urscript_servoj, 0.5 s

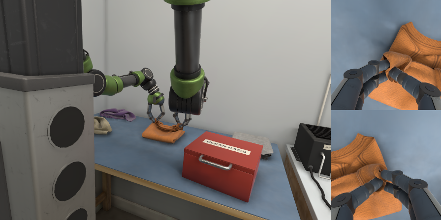R joints -8 22 76 37 -82 113, 616 -83 70, -1 0 -100, -27 -96 0, 0, tips 0 -13 144, 12 0 145, -12 1 145. L joints -9 23 75 36 -81 113, 617 74 70, -1 1 -100, 25 -97 -1, 0, tips 0 13 144, 12 -1 145, -12 -1 146. Torso joints 678. Base. Camera -326 -361 397, 90 36 -25, 39 -92 7
servoj([-0.1346, 0.3822, 1.3256, 0.6417, -1.4229, 1.9772]) # right
rq_move(255) # right
set_thumb([0.000, -0.013, 0.144]) # right
set_index([0.012, 0.000, 0.145]) # right
set_middle([-0.012, 0.001, 0.145]) # right
servoj([-0.1531, 0.3979, 1.3016, 0.6354, -1.4219, 1.9717]) # left
rq_move(255) # left
set_thumb([0.000, 0.013, 0.144]) # left
set_index([0.012, -0.001, 0.145]) # left
set_middle([-0.012, -0.001, 0.146]) # left
set_torso([0.678])
set_base([0.000, 0.000, 0.0000])

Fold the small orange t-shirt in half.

servoj([-0.1291, 0.4311, 1.1867, 0.6525, -1.3514, 1.9157]) # right
set_thumb([0.000, 0.008, 0.133]) # right
set_index([0.012, -0.016, 0.136]) # right
set_middle([-0.012, -0.016, 0.136]) # right
servoj([-0.1486, 0.4480, 1.1625, 0.6466, -1.3501, 1.9117]) # left
rq_move(254) # left
set_thumb([0.000, -0.009, 0.132]) # left
set_index([0.012, 0.015, 0.137]) # left
set_middle([-0.012, 0.017, 0.136]) # left
